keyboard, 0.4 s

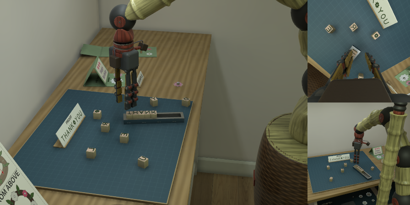R -89 729 1391, 0 100 0, -70 0 72, 44. Base. Camera 811, 0 47 88, 100 -1 0

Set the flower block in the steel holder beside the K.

> a68 f4 w5 q29
